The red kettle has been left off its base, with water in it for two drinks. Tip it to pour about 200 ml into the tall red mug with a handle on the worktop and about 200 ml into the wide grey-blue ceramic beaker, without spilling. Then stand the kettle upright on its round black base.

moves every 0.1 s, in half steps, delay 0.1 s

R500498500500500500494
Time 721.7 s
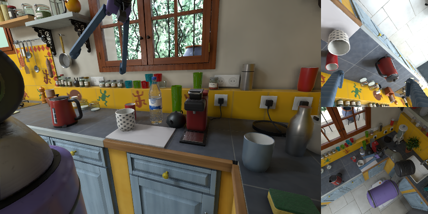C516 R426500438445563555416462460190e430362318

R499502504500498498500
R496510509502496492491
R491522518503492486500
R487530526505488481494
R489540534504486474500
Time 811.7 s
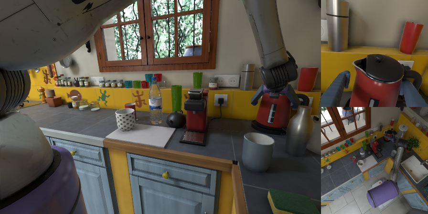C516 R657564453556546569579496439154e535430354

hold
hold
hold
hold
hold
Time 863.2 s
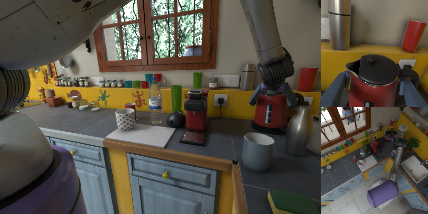C516 R655565454555549567579495439154e533428355

hold
hold
hold
hold
hold
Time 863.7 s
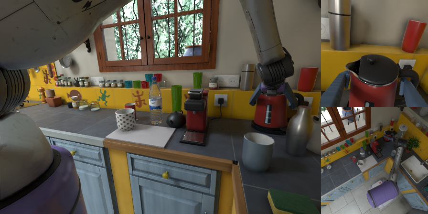C516 R655565454555549567579495439154e533428355

hold
hold
hold
hold
hold
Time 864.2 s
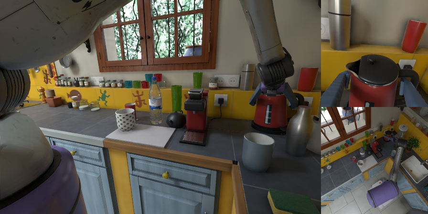C516 R655565454555549567579495439154e533428355

hold
hold
hold
hold
hold
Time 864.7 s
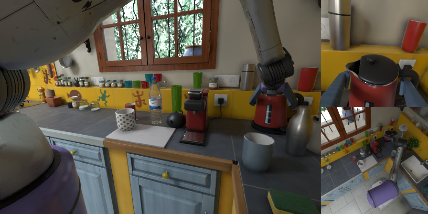C516 R655565454555549567579495439154e533428355

hold
hold
hold
hold
hold
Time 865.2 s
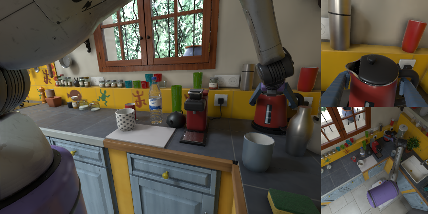C516 R655565454555549567579495439154e533428355

hold
hold
hold
hold
hold
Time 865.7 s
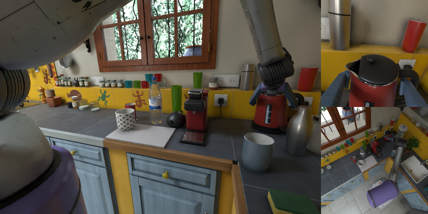C516 R655565454555549567579495439154e533428355

hold
hold
hold
hold
hold
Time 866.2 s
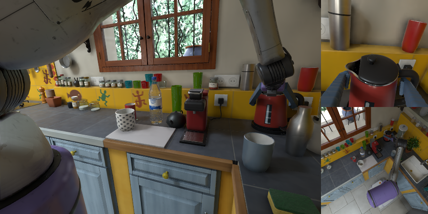C516 R655565454555549567579495439154e533428355

hold
hold
hold
hold
hold
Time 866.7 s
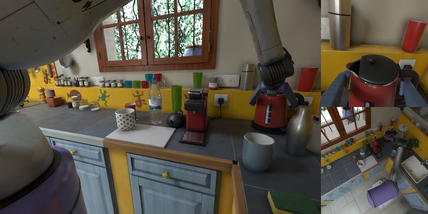C516 R655565454555549567579495439154e533428355

hold
hold
hold
hold
hold
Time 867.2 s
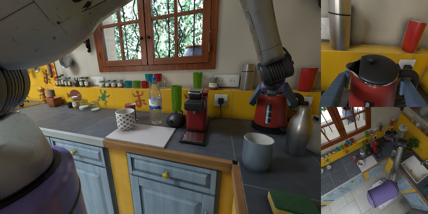C516 R655565454555549567579495439154e533428355

hold
hold
hold
hold
hold
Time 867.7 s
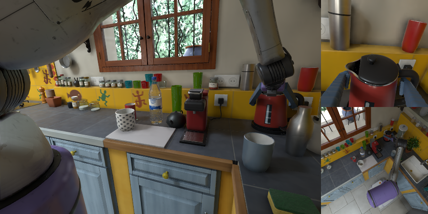C516 R655565454555549567579495439154e533428355

hold
R492490492
R483482484
R474472473
R466468463
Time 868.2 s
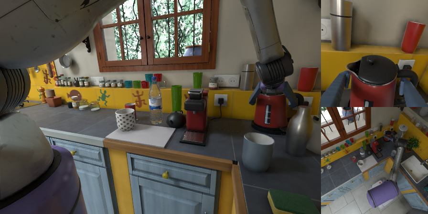C516 R652562450555549567579495439154e531424353

R460460453
R456456446
R452452443
R454450445
R459444451
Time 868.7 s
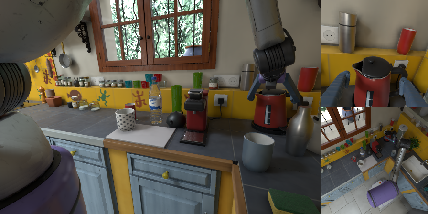C516 R641550436556549567579494438154e522409344

R462440455
R467442459
R472450464
R480464474
R485476484
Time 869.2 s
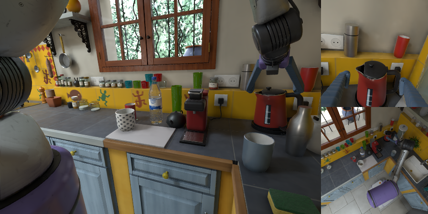C516 R632537426556549567579495439154e512397336

R492486492
hold
hold
hold
R500496498
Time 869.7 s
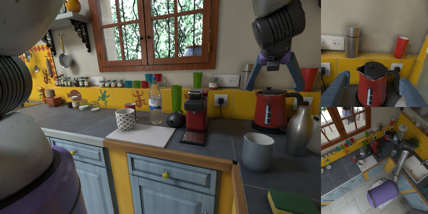C516 R631536425555549567579495439154e511396335

hold
hold
hold
hold
hold
